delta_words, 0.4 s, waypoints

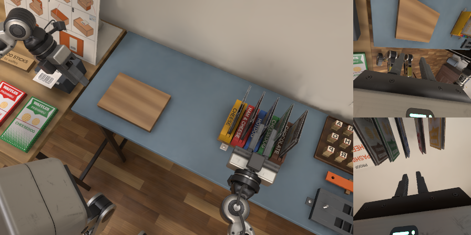R 223 678 265, 45 -3 89, -89 0 45, 22. L -286 725 445, 44 87 -23, 77 -50 -39, 40. Base. Camera 906, 0 91 41, 100 0 0

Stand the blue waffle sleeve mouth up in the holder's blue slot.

R left 24 up 20 near 46 tipaway 0 L right 0 B500500500
